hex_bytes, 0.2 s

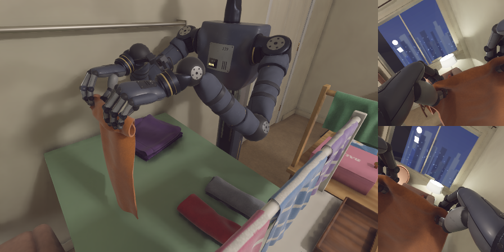R -265 253 529, -23 82 -52, -65 -53 -55, 6, tips 16 39 123, 20 60 126, 4 60 125, -12 54 122, -28 56 109. L -174 246 422, -55 82 -15, 65 53 55, 5, tips 16 -40 123, 22 -60 126, 4 -59 126, -12 -53 122, -28 -55 109. Base. Camera 1441, 1 53 85, 100 -3 0

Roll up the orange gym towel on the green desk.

800800800800800800FFF800800800800800800800800800800800800800800800800800800800800800FFF800800800800800800800800800800800800800800800800800800
